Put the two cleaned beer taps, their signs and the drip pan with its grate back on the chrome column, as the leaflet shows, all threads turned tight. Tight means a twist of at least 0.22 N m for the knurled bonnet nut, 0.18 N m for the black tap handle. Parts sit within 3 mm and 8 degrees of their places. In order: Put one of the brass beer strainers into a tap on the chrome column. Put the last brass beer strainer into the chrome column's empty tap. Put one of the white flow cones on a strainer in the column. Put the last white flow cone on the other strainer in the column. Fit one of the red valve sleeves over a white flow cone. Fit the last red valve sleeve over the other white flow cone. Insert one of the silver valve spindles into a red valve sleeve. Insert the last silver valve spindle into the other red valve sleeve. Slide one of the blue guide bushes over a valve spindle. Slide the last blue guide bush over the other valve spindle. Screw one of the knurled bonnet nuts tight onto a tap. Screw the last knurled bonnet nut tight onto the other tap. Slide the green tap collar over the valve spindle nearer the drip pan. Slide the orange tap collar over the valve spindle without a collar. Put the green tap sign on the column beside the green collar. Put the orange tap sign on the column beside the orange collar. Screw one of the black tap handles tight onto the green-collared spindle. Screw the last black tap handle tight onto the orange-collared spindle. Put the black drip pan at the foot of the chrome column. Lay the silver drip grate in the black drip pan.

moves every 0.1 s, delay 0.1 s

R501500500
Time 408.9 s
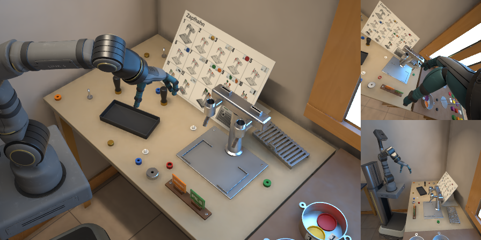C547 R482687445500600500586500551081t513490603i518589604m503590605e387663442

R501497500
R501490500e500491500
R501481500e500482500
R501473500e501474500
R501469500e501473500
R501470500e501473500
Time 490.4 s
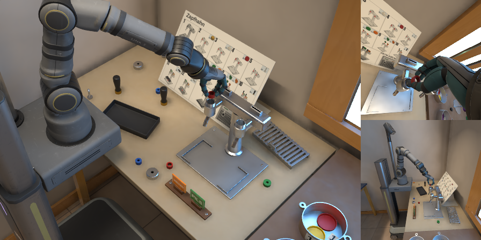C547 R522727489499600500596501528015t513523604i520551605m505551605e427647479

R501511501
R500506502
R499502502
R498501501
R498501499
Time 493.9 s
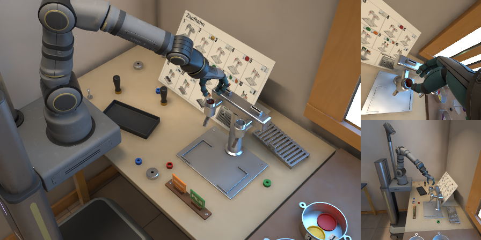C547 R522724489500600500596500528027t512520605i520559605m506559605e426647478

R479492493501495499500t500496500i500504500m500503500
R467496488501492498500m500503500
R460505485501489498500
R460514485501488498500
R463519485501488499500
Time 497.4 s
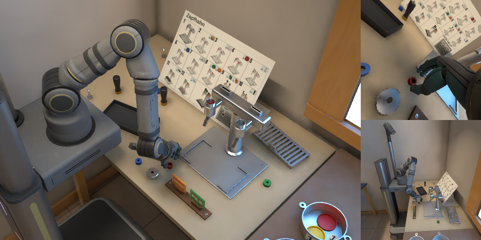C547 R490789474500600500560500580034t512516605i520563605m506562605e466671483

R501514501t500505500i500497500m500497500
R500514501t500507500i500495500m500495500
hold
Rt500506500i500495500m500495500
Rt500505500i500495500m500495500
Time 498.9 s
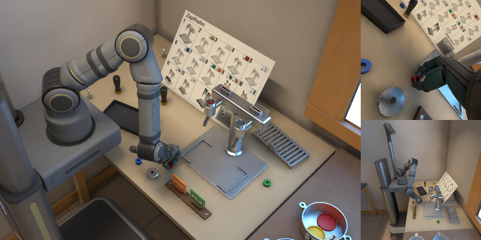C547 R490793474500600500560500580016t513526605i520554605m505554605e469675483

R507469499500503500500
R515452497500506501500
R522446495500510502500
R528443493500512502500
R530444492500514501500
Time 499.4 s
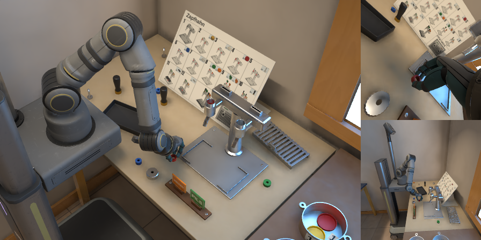C547 R495777473499600500566501575016t513526605i520554605m505554605e456661483

R529444492500514500500
R528445493500514500500
R526447494500514500500
R526449495500514499500
R527451495500514499500
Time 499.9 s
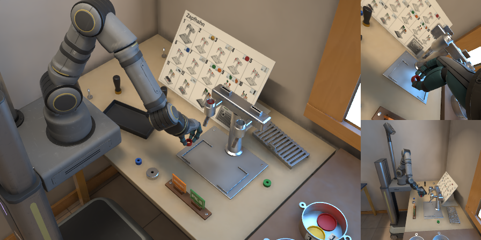C547 R507753469498600500580501560016t513526605i520554605m505554605e440652482

R528453496500514499500
R530455496501514500500
R532457498501515500500t499505499i500497499
R537459498500516500500
R541461499500517499500
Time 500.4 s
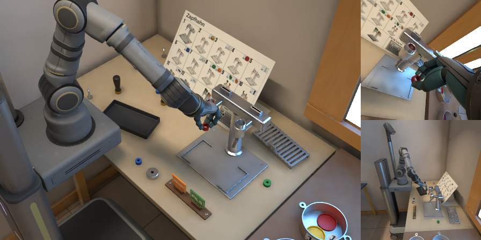C547 R520734467499600501591500541016t512526605i520554605m505554605e435650482

R546463501500517499500e518509519
R548467502499518499500t501506498m500497499
R544480503499516500500t501507498
R536493502499513500500t501508498i499497500m500496499
R522501501500508500500
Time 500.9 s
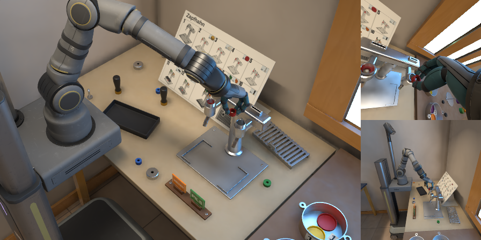C547 R538720467500600500598500518015t512526605i521554605m505554605e445655490

Ri499496499
R503500500t501507498m500495498
hold
hold
R501508500
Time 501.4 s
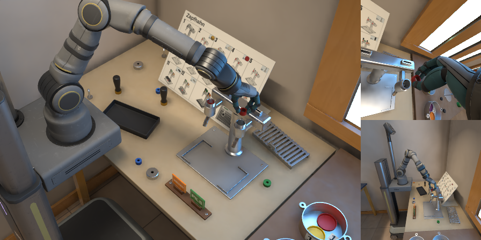C547 R543720467500600500599500513015t512526605i520553605m505553605e447656491

R501516500
R501523500
R501523500
R500519500
R501514501
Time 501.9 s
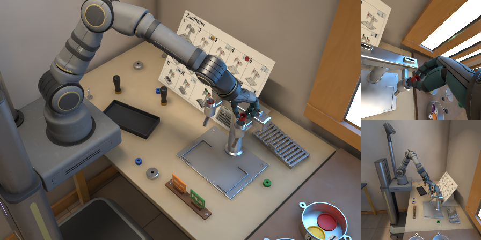C547 R543728467500600500599500513015t512526605i520553605m505553605e449658491

R501508502
R500504503
R498501502
R497501501
R498501499
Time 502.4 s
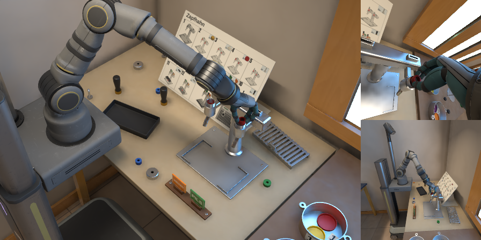C547 R543730468500600500599500512015t512526605i520553605m505553605e449658491

R499501497
R502501497
R504500498
R505500500
R504500502t500506499i500498500m500498500
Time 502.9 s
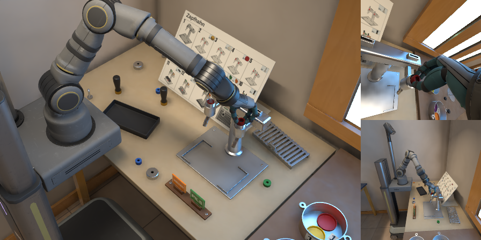C547 R543731467500600500599500513015t513525605i520553605m505553605e450658491

R502500502
R500500501t500508498
Rt501510498m500498499
hold
Ri499498499
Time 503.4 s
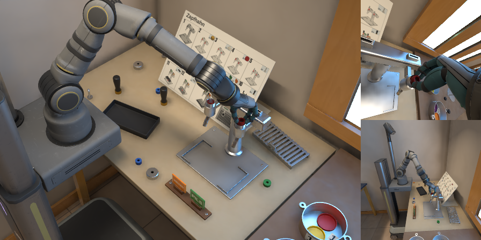C547 R543731467500600500599500513015t512525605i521553606m505553606e450658491

hold
hold
Rt500504499i500499500m500498499
Rt500501500i501500500m500500501
Rt500499500i500501500m500501500
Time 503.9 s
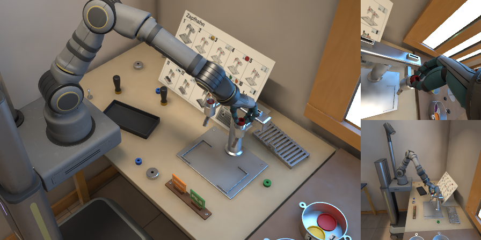C547 R543731467500600500599500513016t512525605i520553605m505553605e450658491

Rt500498500i500502500m500502500
Ri500503500m500503499
Rt500498500i500503500m500503500
Rt500495500i500505500m500505500
Rt500496499
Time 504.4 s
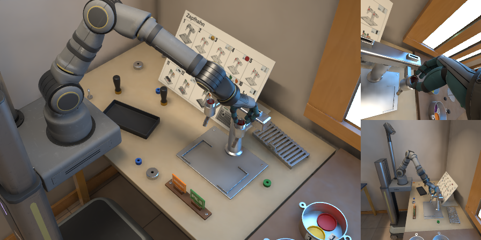C547 R543731467500600500599500513021t512522605i521556605m505556605e450658491

hold
hold
hold
Rt501500500i499500500
R500493501
R500481501
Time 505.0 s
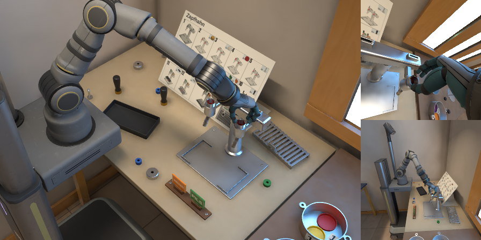C547 R543731467500600500599500513028t513519604i520560605m505560606e450658491

R500476500
R500482500
hold
hold
hold
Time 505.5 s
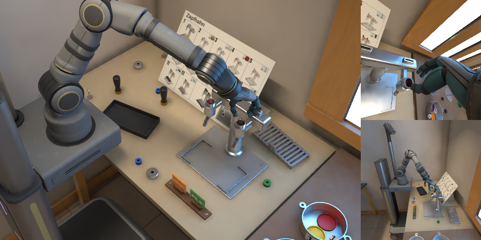C547 R543724467500600500599500513028t513519604i520560605m505560606e448657491

R492494511500497499500t500502500i500497500m500497500
R483489523501495499500i500499500m500498500
R471490538501491499500t500506499i500497499m500497499e464482498
R464495546502489499500t500503500i500497500m500497500
R460502553502487499500i500498500m500498500
R459505554502487499500
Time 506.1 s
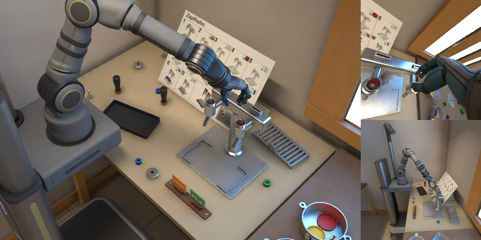C547 R533722480502600502597498523021t513523604i520556605m505556605e434650488

R460508555501487500500t500501500m500499500
R460509556501488500500t500506499i500497499m500497499
R461509556501488500500t499500500i500499500m500499500
R461509556501489500500m500501500
R462509556500490500500
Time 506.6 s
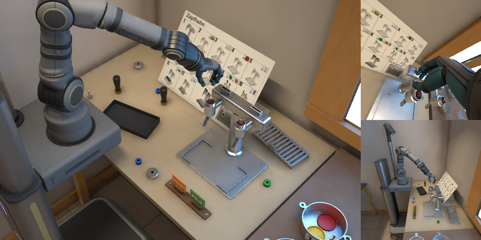C547 R516725504503600504591496540016t513525604i520554605m505554605e422647476

R463509557499490501500m500501500
R464510558499491501500
R465511558499492501500
R466512558500493501500
R466513559500493501500
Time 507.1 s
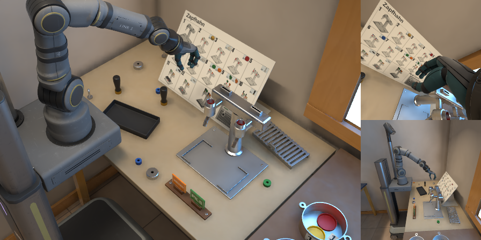C547 R501729529502600502585497552019t512523604i520555605m505555605e420646477

R468514560500494501500
R469515560499494501500
R472517560500495501500
R474518561500495501500
R477519562500496501500
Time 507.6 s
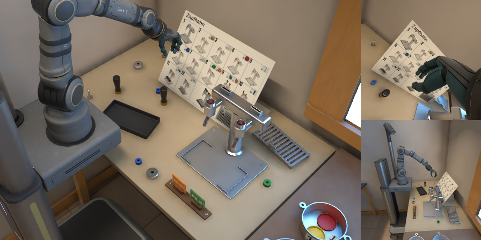C547 R487736555500600501580499560019t512523604i520555605m505555605e422648490

R480520563500496501500
R485522563500497501500
R489524563500497500500
R493526563500497500500
R497527562501496500500
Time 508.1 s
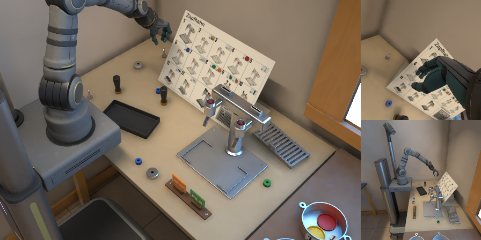C547 R480745582499600500577501564019t512523604i520555605m505555605e425657512

R501529561501496500500
R504532559
R506536556500497499500
R507540551
R508546543501497499500
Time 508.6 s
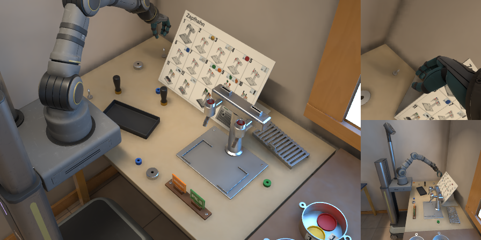C547 R480759608499600499574501568019t512523604i520555605m505555605e431676530

R507551533
R506548520
R503540509
R503524502
hold
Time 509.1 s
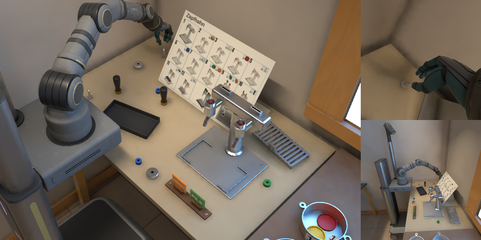C547 R482779619500600500572500569019t512523604i520555605m505555605e434695538

hold
hold
hold
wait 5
R501506499
R501512500
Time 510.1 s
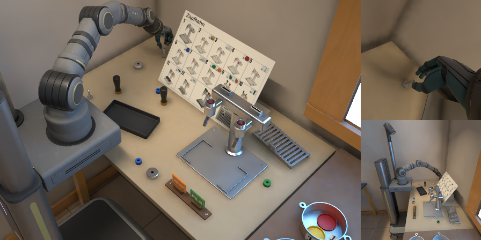C547 R482780619500600500572500569019t512523604i520555605m505555605e434696538

R502516500
R501514500
R501509499500500500500
hold
hold
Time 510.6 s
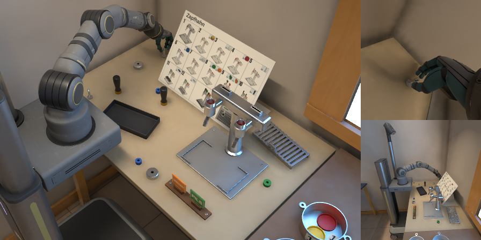C547 R483786619500600500572500569019t512523604i520555605m505555605e434700539

Rt500502500i500498500m500497500
Rt500505500i500495500m500495500
hold
Rt500504500i500495500m500495500
Rt500504500i500495500m500495500
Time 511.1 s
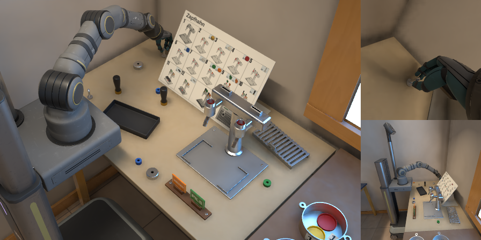C547 R483786619500600500572500569010t512528604i520550605m505550605e434700539

Rt500504500i500495500m500495500
Rt500504500i500495500m500495500
Rt500504500i500495500m500495500
Rt501500500i500497500m500499500
Rt501504499i500498499m500499499
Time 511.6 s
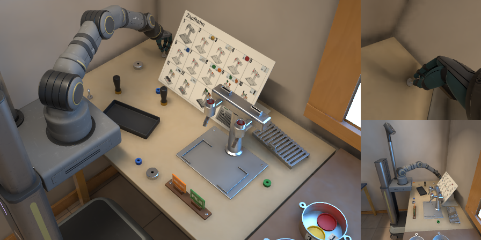C547 R483786619500600500572500569001t513531605i520544606m505544606e434700539

hold
Rt500506498i499498499m500497499
hold
Ri499497499
Rt500504499
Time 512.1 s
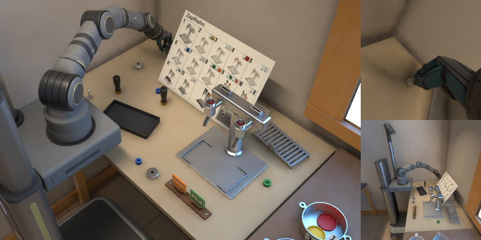C547 R483786619500600500572500569000t513532604i520544606m506544605e434700539

hold
R501498500
R501489500
R501478500
R500465499
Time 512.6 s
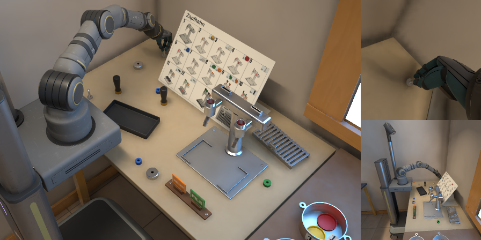C547 R483783620500600500572500569000t513532604i520544605m506544605e434698538

R500458498
R500458499
R501464499
R501477499
hold
